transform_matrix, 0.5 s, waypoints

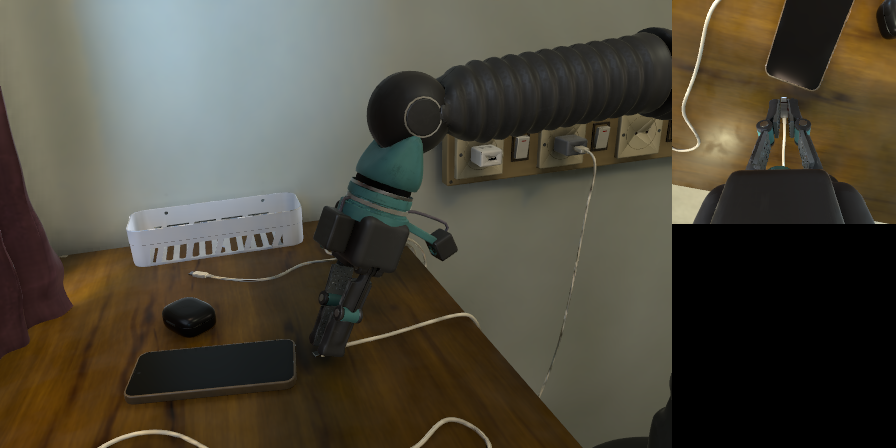R 418 413 778, 22 36 -91, 85 -53 0, 9. Camera 123 829 1100, 52 -77 -37, -84 -53 -6
matrix: 0.479 0.850 0.220 0.418 0.770 -0.527 0.361 0.413 0.423 -0.004 -0.906 0.778; gripper: 0.009

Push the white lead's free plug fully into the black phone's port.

matrix: 0.474 0.853 0.221 0.426 0.771 -0.522 0.363 0.419 0.425 -0.002 -0.905 0.771; gripper: 0.000
